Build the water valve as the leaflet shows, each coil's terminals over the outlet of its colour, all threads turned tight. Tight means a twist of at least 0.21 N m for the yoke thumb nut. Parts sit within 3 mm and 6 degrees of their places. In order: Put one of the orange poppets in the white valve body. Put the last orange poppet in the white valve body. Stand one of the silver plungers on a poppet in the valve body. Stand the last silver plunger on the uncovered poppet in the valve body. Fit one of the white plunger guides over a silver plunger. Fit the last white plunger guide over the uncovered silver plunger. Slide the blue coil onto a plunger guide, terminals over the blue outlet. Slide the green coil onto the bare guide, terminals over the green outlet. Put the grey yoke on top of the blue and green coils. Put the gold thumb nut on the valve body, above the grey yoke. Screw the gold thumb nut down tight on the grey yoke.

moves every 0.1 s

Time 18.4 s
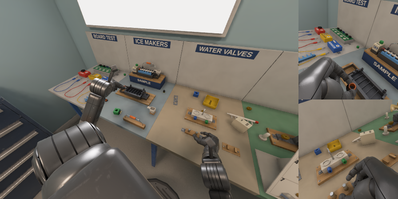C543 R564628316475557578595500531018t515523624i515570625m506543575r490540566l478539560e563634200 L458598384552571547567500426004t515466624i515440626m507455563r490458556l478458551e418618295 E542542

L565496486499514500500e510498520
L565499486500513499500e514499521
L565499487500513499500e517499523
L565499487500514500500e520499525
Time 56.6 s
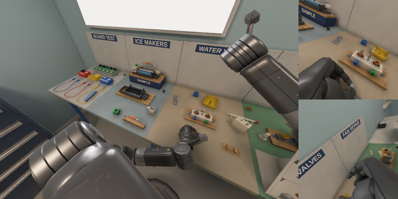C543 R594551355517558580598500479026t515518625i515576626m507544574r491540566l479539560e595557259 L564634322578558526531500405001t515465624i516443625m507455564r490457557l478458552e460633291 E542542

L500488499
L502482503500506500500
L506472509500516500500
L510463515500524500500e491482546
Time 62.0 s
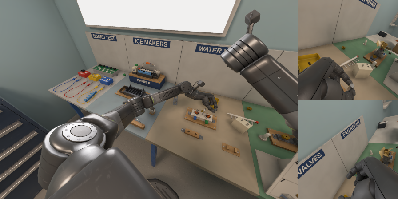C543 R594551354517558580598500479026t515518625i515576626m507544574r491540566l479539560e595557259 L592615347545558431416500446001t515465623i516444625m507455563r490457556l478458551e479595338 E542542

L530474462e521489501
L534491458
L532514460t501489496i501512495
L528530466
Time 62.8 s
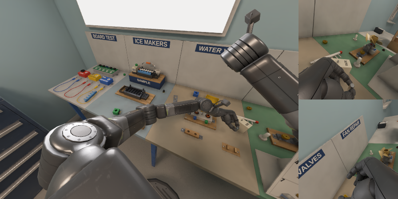C543 R594551354517558580598500479026t515518625i515576626m507544574r491540566l479539560e594557259 L613624322544558431416500446001t515465623i516444625m507455563r490457556l478458551e494601328 E542542

L505526493
L503520495
L501513498
L500507499
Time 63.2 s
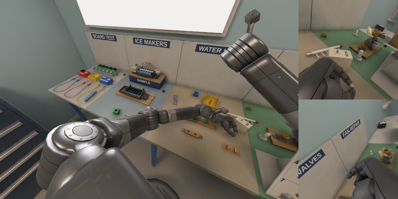C543 R594551354517558580598500479026t515518625i515576626m507544574r491540566l479539560e594557259 L615635320544558431416500446001t515465623i516444625m507455563r490457556l478458551e497604324 E542542

L499504500
L499503500t503488496i502510496
L499503499
L500502499
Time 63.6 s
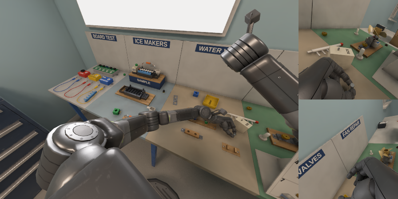C543 R594551354517558580598500479026t515518625i515576626m507544574r491540566l479539560e594557259 L615637320544558431416500446001t516465623i516443625m507455563r490457556l478458551e497605323 E542542

hold
hold
hold
Lt500494498i500505498
Lt499500500i500501500
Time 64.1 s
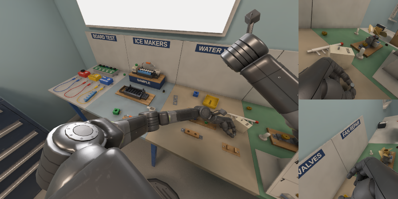C543 R594551354517558580598500479026t515518625i515576626m507544574r491540566l479539560e594557259 L615638320544558431416500446001t517465623i517443625m507455563r490457556l478458551e497605322 E542542

Lt500501500i500499500
Lt500502500i500499500
Lt501502500i500498500
Lt501503500i500497500
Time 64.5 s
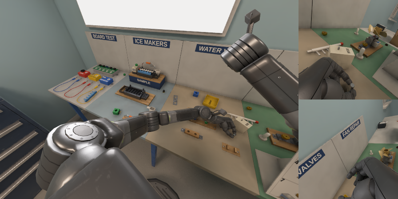C543 R594551354517558580598500479026t515518625i515576626m507544574r491540566l479539560e594557259 L615638320544558431416500446005t516467624i516441625m507455563r490457556l478458551e497605323 E542542

Lt500508500i500491500m500501504r500502503l501502502
Li499491500r500501503l500501503
Lt499506501i499492501m500501508r500502506l501502506
Lt499503501m500501507r500501504l500501504
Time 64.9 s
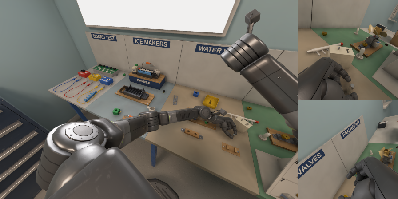C543 R594551354517558580598500479026t515518625i515576626m507544574r491540566l479539560e594557259 L615638320544558431416500446015t516474624i516433625m507456566r490458559l478459553e497605323 E542542

Lm500500506
L499498498m500500502r500500502l500500502
L499497498m500500502r500500502
L500497499r500500502
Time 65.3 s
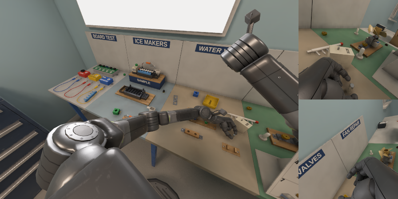C543 R594551354517558580598500479026t515518625i515576626m507544574r491540566l479539560e594557259 L615637320544558431416500446018t515476625i515430626m507457573r490459563l478460558e497605323 E542542

L498494500r500500502l500500501
L494489500e493495508
L490485501
L488482502r500501501l501500501
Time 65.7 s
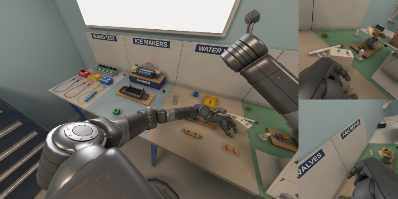C543 R594551355517558580598500479026t515518625i515576626m507544574r491540566l479539560e594557259 L613634321544558431416500446018t515476625i515430626m507457574r490459565l478460559e494604326 E542542

L488483502
L490485501l501501501
L493490500
hold
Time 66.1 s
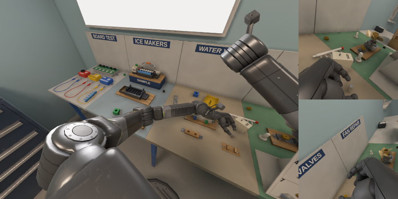C543 R594551355517558580598500479026t515518625i515576626m507544574r491540566l479539560e594557259 L609629322544558431416500446018t515476625i515430626m507457574r490460566l479461560e490603329 E542542

hold
hold
L507505500t500497499i500504499
L513512500t500492498i501508498m500499499r500500499l500500499
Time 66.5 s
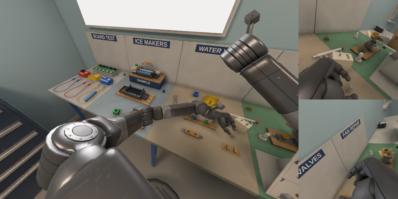C543 R594551355517558580598500479026t515518625i515576626m507544574r491540566l479539560e594557259 L610629322544558431416500446017t515476624i515430626m507457574r490460566l479461560e491603328 E542542

L514515497t500497499i500503499m499499500r500499500l500499500
L511516495t500494499i500506499m500500499r500500499l500500499
L507514494t501492498i501509498m500500497r500500497l500500497
L504511494t501489497i502511497r500500497l501500497
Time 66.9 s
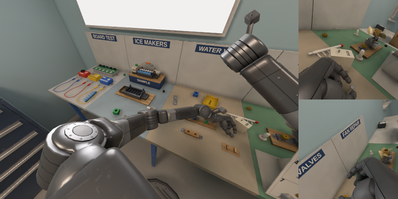C543 R594551354517558580598500479026t515518625i515576626m507544574r491540566l479539560e594557259 L615636321544558431416500446006t516469623i516439624m507457572r490460565l479461558e496604324 E542542

Lt499505501i499495501m500500502r500500501l500500501
L500501498t499509503i498490503m500500502r500500502l500500502
Lt499509503i498490503m500500502
Lm500500501r500500501l500500501
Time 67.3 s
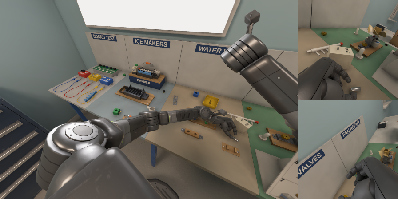C543 R594551354517558580598500479026t515518625i515576626m507544574r491540566l479539560e594557259 L615638320544558431416500446013t515473624i515434626m507456573r490460565l478461559e497605323 E542542

hold
Lt500493500i500506500
hold
Li501507500
Lt500495500i501507500
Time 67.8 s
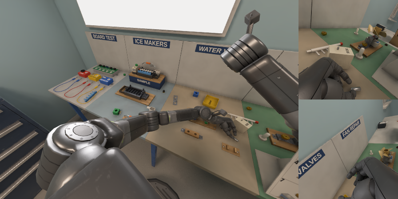C543 R594551355517558580598500479026t515518625i515576626m507544574r491540566l479539560e594557259 L615638320544558431416500446004t515467625i515439626m507457574r490460566l478461559e497605323 E542542

Lt500495500i501506500
Lt500495500i501507500
Lt500495500i501507500
Lt500495500
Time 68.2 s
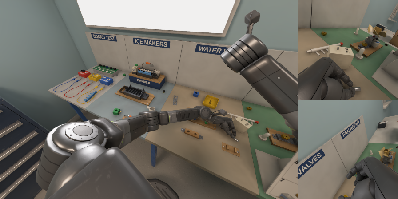C543 R594551354517558580598500479026t515518625i515576626m507544574r491540566l479539560e594557259 L615638320544558431416500446000t515462625i517446626m507457574r490460566l478461559e497605323 E542542

L500497499t500497499i500503499
L500495499t500495498i501507498r500500499l501500499
L500492499i501506498m500500497r500499498l501500498
L499491499r500500497l501500497
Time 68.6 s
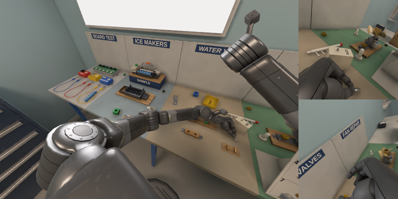C543 R594551354517558580598500479026t515518625i515576626m507544574r491540566l479539560e594557259 L615637320544558431416500446000t515460624i517449626m507457574r490460565l479461559e497604323 E542542

L499489499m500500497r500500497
L499489499m500500497r500500497l500499498
L497482502r500499498
L493471507l500499499
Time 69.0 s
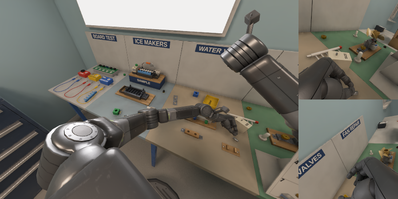C543 R594551354517558580598500479026t515518625i515576626m507544574r491540566l479539560e594557259 L615632320544558431416500446000t515460624i517449625m507456570r490460562l479460556e496603325 E542542

L487457514t500496499e487482522
L481447520
L475449528t500497499
L468459535i500504499
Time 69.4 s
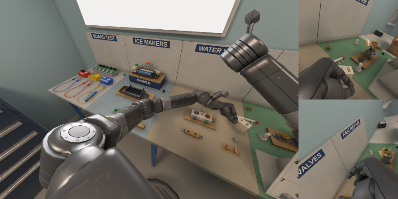C543 R594551354517558580598500479026t515518625i515576626m507544574r491540566l479539560e594557259 L608612329545558432416500446000t515460624i517449625m507457569r490459561l479460555e489595335 E542542

L463478540
L462497542
L469516535
L478528524
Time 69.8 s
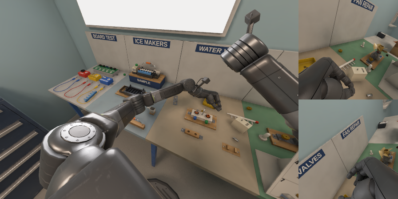C543 R594551354517558580598500479026t515518625i515576626m507544574r491540566l479539560e595557259 L593609346545558432416500446000t515461624i517449625m507457569r490459561l479460555e478594339 E542542

L488531512500500501500i501503499
L494527505
L498518501500500500500
L499509499
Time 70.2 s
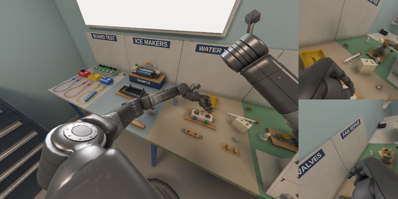C543 R594551354517558580598500479026t515518625i515576626m507544574r491540566l479539560e594557259 L589621349544558431416499446000t515461624i517449625m507457569r490459561l479460555e477598336 E542542

hold
hold
hold
hold
L506497501t499498499i500501500
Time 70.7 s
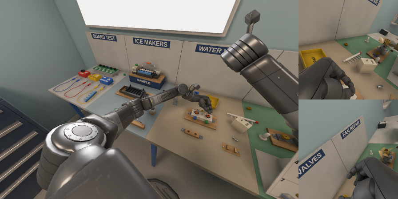C543 R594551355517558580598500479026t515518625i515576626m507544574r491540566l479539560e594557259 L589621350544558431416500446000t516461624i517449625m507457569r490459561l479460555e477599336 E542542

L512495502t499506500i499492501m500500502r500500502l500500501
L515494501t499514500i498482501m500500505r500501504l500502503
L513494500t499516500i498480500r500501505l500501504
Lt500512500i499486499r500500502l500501503
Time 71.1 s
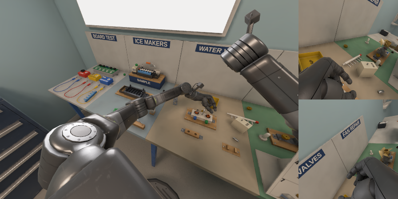C543 R594551354517558580598500479026t515518625i515576626m507544574r491540566l479539560e594557259 L594620351544558431416499446011t515472624i516435626m507457573r490460565l479461558e483597336 E542542

Li499494499r500500501
hold
L500499498
hold
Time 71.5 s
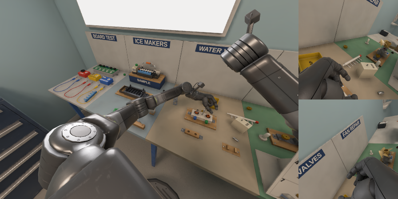C543 R594551354517558580598500479026t515518625i515576626m507544574r491540566l479539560e594557259 L595619351544558431416500446020t515478624i515429625m507457574r490460566l478461559e483596336 E542542

Lt500499500
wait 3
Rt500499500i500501500
Rt500493501i500509501
Rt500482501i500519501
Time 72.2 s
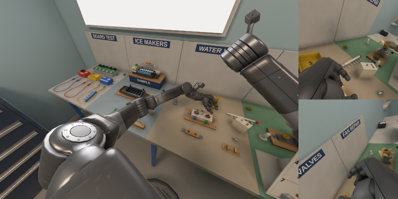C543 R594551354517558580598500479029t515517625i515578626m507544574r491540566l479539560e594557259 L595620350544558431416500446019t515477624i515429625m507457574r490460566l478461559e483597336 E542542

Rt500474499i500525499
Rt500476497i500521497
hold
hold
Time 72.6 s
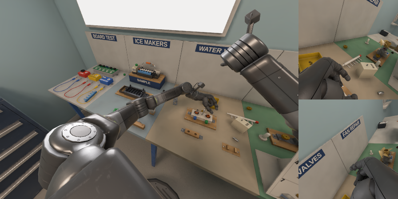C543 R594551354517558580598500479069t515490623i515605624m507544574r491540566l479539560e594557259 L595620350544558431416500446019t515477624i515429625m507457574r490460566l478461559e483597336 E542542

hold
hold
R503511493493498499500t500511502i500495502 L496484505500498500500t500502500i500498500e494492507
R507525487485496498500t500516501i500489502 L491470513500495500500e487486512
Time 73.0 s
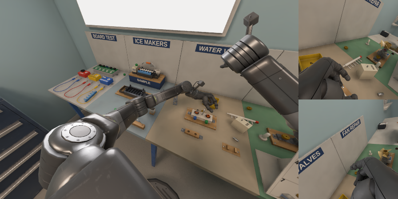C543 R595554353516563576598498481066t515493624i515603624m507544574r491540566l479539560e595558258 L594616352546557432417500444020t515478624i515428625m507457574r490460566l478461559e482595337 E542542

R511537482478493498500t500516498i500489501 L484465524501493499500e482484513
R511543480474491498500t500511493i500488498 L479473531500492499500
R513547478472491497500t500511486i500489491 L479494531500492500500
R512549478471491497500t501510485i501487484 L483516526500493500500i500501500
